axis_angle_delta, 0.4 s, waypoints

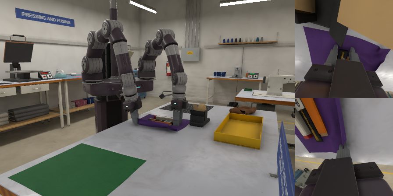R 384 -63 882, -15 25 -96, 46 -84 -29, 2. L 501 121 874, 0 -1 -100, 54 -84 0, 39. Base. Camera 1305 -525 1195, -85 49 -19, 50 87 0

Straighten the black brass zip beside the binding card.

right position: 0.0 0.0 0.0; gripper: 0.0
left position: 0.0 0.0 0.0; gripper: 3.2
base: 0.0 0.0 0.0
